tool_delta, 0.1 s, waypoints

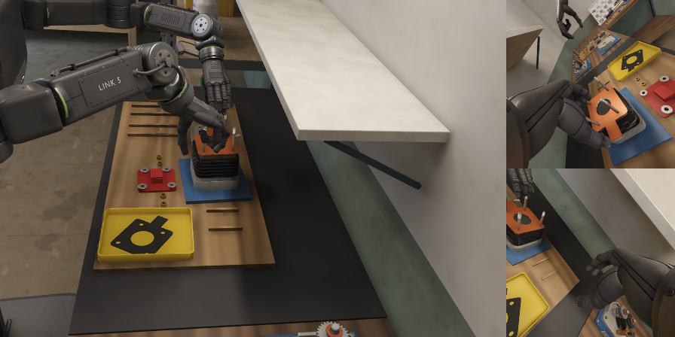R -55 468 787, 0 100 0, 91 0 41, 47, tips 13 10 104, 20 68 106, 6 69 105, -8 34 55, -18 33 50. L -57 547 1133, 5 99 -11, -28 12 95, 74, tips 13 4 104, 18 -83 105, 4 -83 105, -11 -83 102, -23 -83 89. Base. Camera 751, 5 54 84, 100 -10 0

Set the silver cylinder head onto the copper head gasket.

R500500500500500500501t500499500i500501500r500500500l500500499 L506516484490500476501t500500500i499499500m500500500r500500500l500500500 B500500500
